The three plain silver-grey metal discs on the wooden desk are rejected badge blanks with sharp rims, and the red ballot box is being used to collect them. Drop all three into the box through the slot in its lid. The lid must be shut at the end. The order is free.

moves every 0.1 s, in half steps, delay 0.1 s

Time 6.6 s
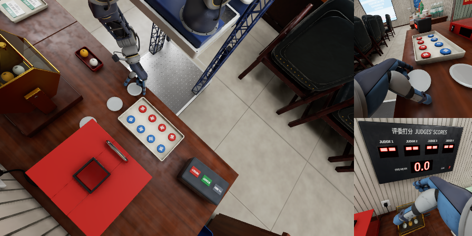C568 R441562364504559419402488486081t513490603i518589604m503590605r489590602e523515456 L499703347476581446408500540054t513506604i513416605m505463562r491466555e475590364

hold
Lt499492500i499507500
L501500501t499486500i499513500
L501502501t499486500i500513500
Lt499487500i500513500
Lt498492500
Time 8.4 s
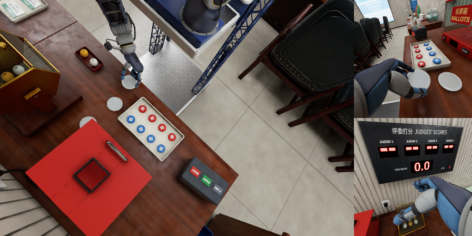C568 R441562364504559419402488486081t513490603i518589604m503590605r489590602e523515456 L491683347473581448411500546033t513492605i513428605m506463555r491465549e481568366

L459410448499528501500
L464414436500532500500t502478496m500499499r500499499
L467418428500534500500
L473424419499534499500
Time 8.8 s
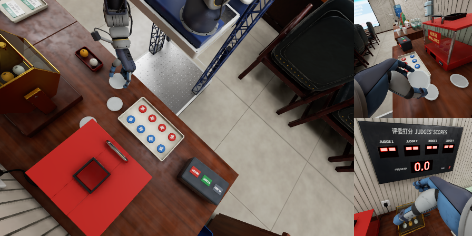C568 R441562364504559419402488486081t513490603i518589604m503590605r489590602e523515456 L482665334462581456424500565034t514492604i513428605m506462553r491464547e494549365

L477428415500532497500
L479432411505532493500
L480436410511532488500
L485442411512532484500
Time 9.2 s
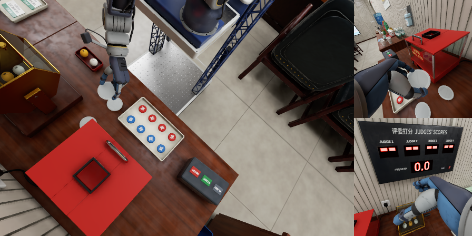C568 R441562364504559419402488486081t513490603i518589604m503590605r489590602e523515456 L477650315457585469442500581034t514492604i513428605m506462553r491464547e509536362

L489446413512530481500
L489450413511530476500
L489454413511530476500
L490458412510528475500e520502474
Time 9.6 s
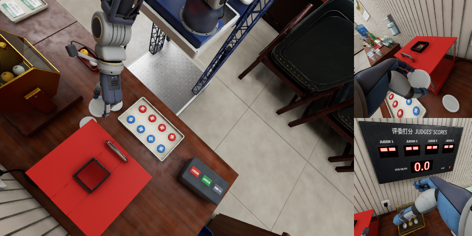C568 R441562364504559419402488486081t513490603i518589604m503590605r489590602e523515456 L475640297466593486461500592034t514492604i513428605m506462553r491464547e517532361

L493462412508528476500e525510456
L493466412507530475500e530518443
L495468408506530473500e531528436
L496472404504528472500
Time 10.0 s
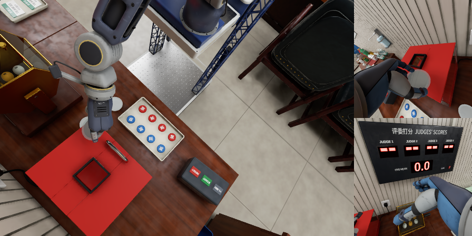C568 R441562364504559419402488486081t513490603i518589604m503590605r489590602e523515456 L473633277482598496480500598034t514492604i513428605m506462553r491464547e523536350

L497478398504526472500
L498490402501520477500
L500500414499512484500
L502512439499508490500
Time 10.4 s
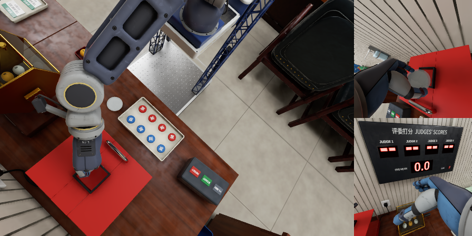C568 R441562364504559419402488486081t513490603i518589604m503590605r489590602e523515456 L473631257498600500494500600034t514492604i513428605m506462553r491464547e526548336

L500522462
L501516483
L502504496
hold
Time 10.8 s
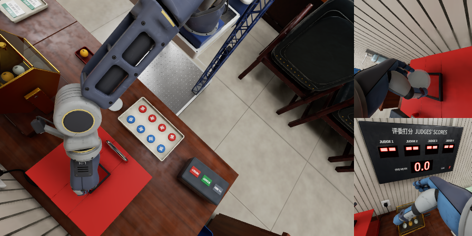C568 R441562364504559419402488486081t513490603i518589604m503590605r489590602e523515456 L474634251500600500496500600034t514492604i513428605m506462553r491464547e525553332

L501498501
L501500501
L501514504
L501530507
L501536507
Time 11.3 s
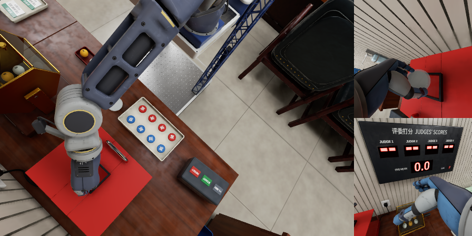C568 R441562364504559419402488486081t513490603i518589604m503590605r489590602e523515456 L474637251500600500496500600034t514492604i513428605m506462553r491464547e524554331

L501534504
L501530504
L500522503
L501510501
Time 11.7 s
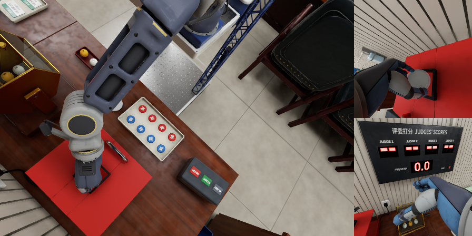C568 R441562364504559419402488486081t513490603i518589604m503590605r489590602e523515456 L474644252500600500496500600034t514492604i513428605m506462553r491464547e523556331

hold
hold
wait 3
L503496503
hold
